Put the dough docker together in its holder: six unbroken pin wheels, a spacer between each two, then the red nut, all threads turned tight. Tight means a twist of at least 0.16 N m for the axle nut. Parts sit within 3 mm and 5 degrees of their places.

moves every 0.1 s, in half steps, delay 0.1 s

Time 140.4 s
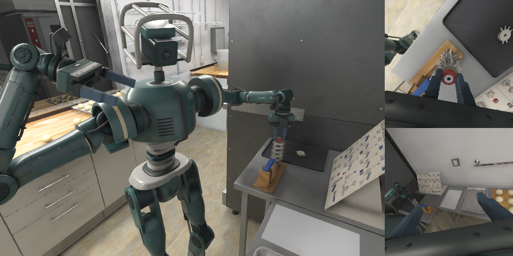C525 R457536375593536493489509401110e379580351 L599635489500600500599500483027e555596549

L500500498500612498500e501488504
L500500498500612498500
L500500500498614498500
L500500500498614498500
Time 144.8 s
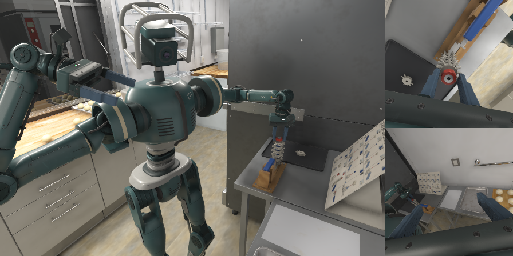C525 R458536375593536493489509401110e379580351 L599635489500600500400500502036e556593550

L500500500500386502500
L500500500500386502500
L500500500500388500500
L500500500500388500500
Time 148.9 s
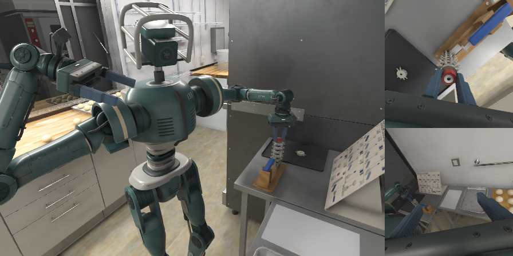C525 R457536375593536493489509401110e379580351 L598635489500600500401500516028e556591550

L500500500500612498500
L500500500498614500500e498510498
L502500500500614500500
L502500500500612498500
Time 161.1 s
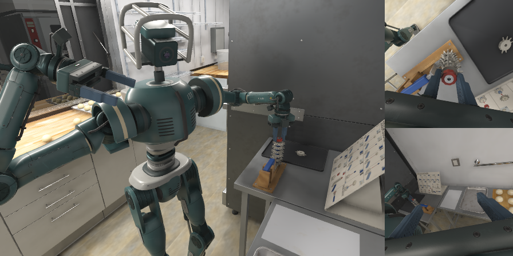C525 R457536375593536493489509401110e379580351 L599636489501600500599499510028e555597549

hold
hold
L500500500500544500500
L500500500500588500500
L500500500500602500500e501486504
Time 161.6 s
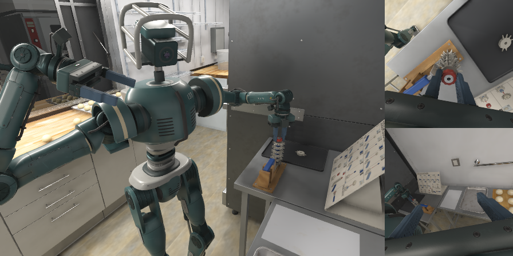C525 R457536375593536493489509401110e379580351 L599636489500600500600500498027e555597549

L500500500500604498500
L500500500500604498500
L500500500498604500500
L500500500500604500500
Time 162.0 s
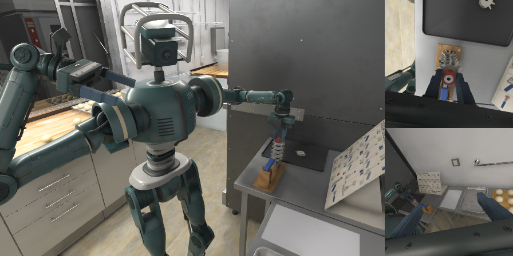C525 R457536375593536493489509401110e379580351 L599636490500600500571500429027e555595549

L500500498500604498500e501488504
L500500500498604498500
L500500500498604500500
L500500500498604500500
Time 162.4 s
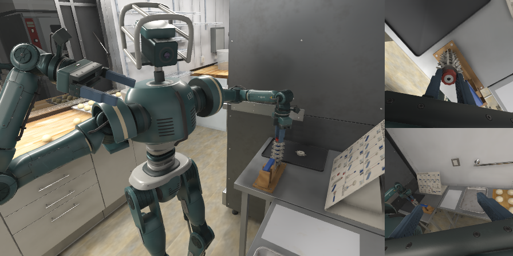C525 R457536375593536493489509401110e379580351 L598636490500600500492500400027e555593550

L500500498498604500500e499490504
L500500498498604498500
L500500500498604500500
L500500500498604500500
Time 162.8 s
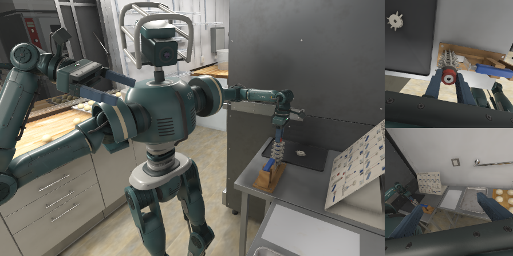C525 R457536375593536493489509401110e379580351 L599636489500600500431500427027e556591550

L500500500498604500500
L500500500498604500500
L500500500498604500500
L500500500498604500500
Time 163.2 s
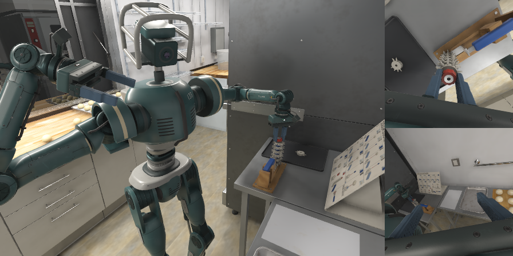C525 R457536375593536493489509401110e379580351 L599636489500600500400500496027e556591550

L500500500500604500500
L500500500500604500500
L500500500498606500500
L500500500498606500500
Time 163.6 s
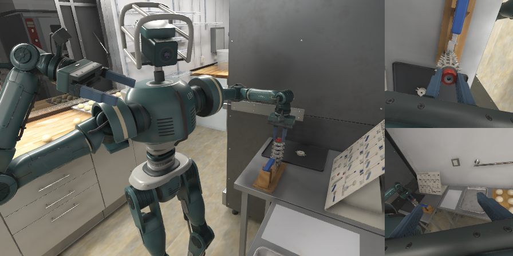C525 R457536375593536493489509401110e379580351 L599636489500600501432499573027e556590550

L500500500498600500500
L500500500498576500500
L500500500498552500500
L500500498500540500500
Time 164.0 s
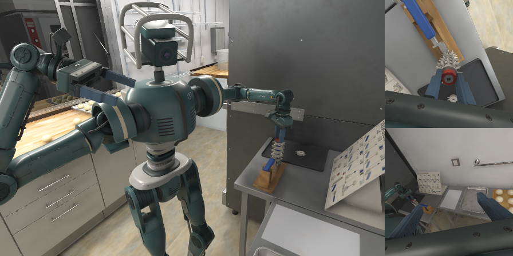C525 R457536375593536493489509401110e379580351 L599636490500600501485499599027e556590550

L500500498500538500500
L500500500498538500500e496512499
L500500500498536500500
L500500500498524500500
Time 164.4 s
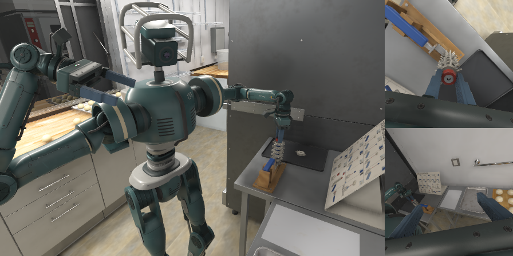C525 R457536375593536493489509401110e379580351 L599636489500600501513499599027e556591550

hold
hold
L500500500498502500517
hold
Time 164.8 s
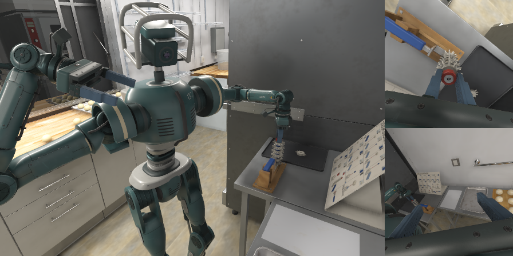C525 R457536375593536493489509401110e379580351 L599636490500600501523499597027e556591550

hold
hold
L500496500500500500535
L500482500
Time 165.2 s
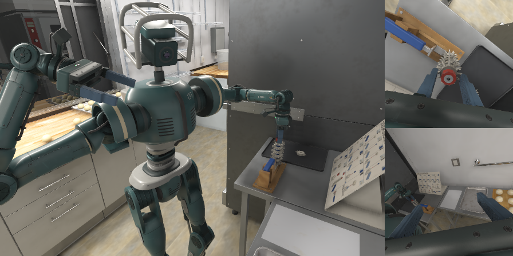C525 R457536375593536493489509401110e379580351 L599636490500600500524500597044e556592550

L499464496
L497452481500500498500
L495450462501500494500
L492462446500500490500
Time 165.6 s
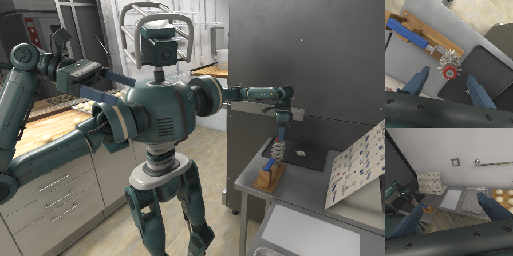C525 R457536375593536493489509401110e379580351 L598629488501600500524500597079e558590549

L491480437500500490500
L494492446500500490500
L495494460
L498496479499500496500
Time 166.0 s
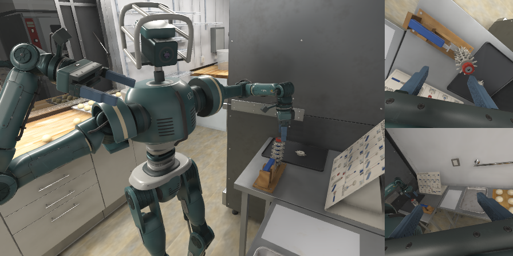C525 R457536375593536493489509401110e379580351 L597624476509600501524497597079e565583544

hold
L500502500500500500500
hold
L500500500
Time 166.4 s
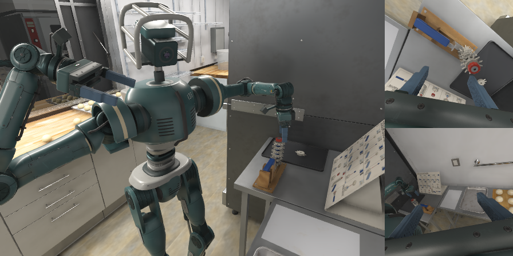C525 R457536375593536493489509401110e379580351 L597623473510599500524497597079e567582543

hold
hold
hold
hold
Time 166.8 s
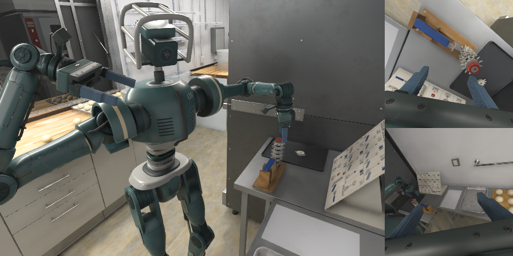C525 R457536375593536493489509401110e379580351 L597623473510599501524497597079e567581543

hold
hold
hold
hold
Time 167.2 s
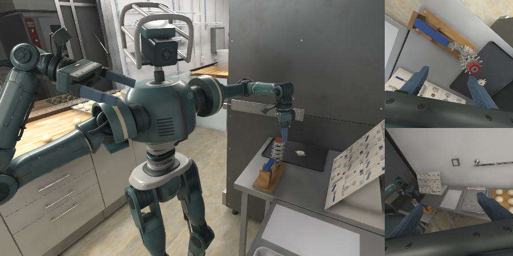C525 R457536375593536493489509401110e379580351 L597623473510599501524497597079e567581543

done
